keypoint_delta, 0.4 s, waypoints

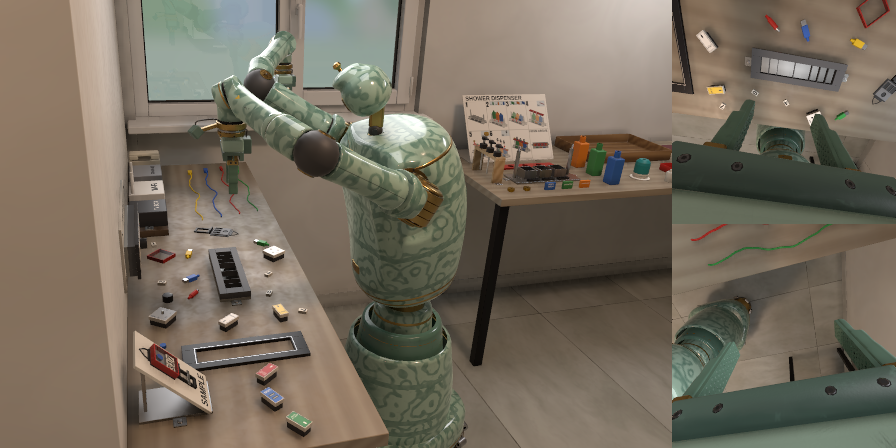R -160 494 2078, 0 100 0, -29 0 96, 110. L -222 517 1396, -1 100 0, -23 0 97, 65. Base. Camera 789, 2 40 92, 100 -5 0

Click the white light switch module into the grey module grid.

R500500499 L512614381540501494461500506 B500500500
